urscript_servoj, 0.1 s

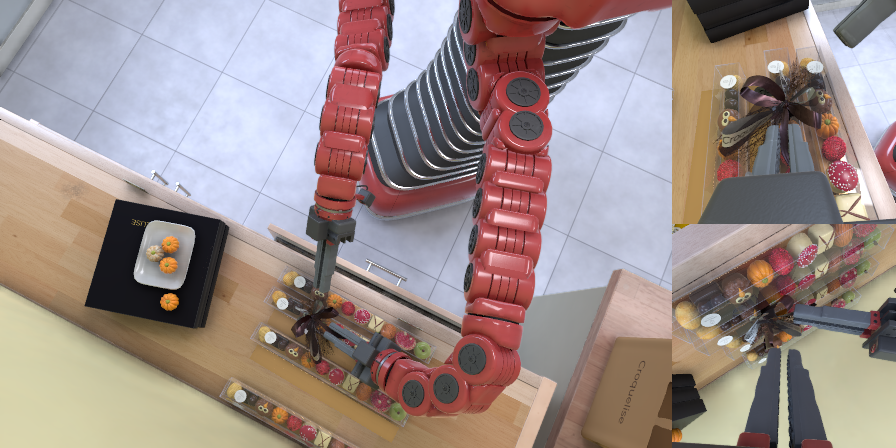R joints -18 24 -29 10 -18 -21 44, 495 496 126, 33 75 -57, -48 66 58, 6. L joints 83 33 -10 -2 48 -35 -106, 497 585 67, 50 -52 -69, -72 -69 -1, 8. Torso joints 715. Camera 495 573 1029, -5 -19 -98, -97 24 1
servoj([-0.3150, 0.4108, -0.5021, 0.1709, -0.3121, -0.3612, 0.7753]) # right
rq_move(235) # right
servoj([1.4558, 0.5743, -0.1707, -0.0408, 0.8298, -0.6026, -1.8435]) # left
rq_move(230) # left
set_torso([0.715])

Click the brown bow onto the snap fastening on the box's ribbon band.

servoj([-0.2911, 0.3926, -0.5315, 0.1970, -0.3578, -0.3872, 0.7378]) # right
rq_move(210) # right
servoj([1.4717, 0.5754, -0.1813, -0.0433, 0.8305, -0.5981, -1.8508]) # left
rq_move(181) # left
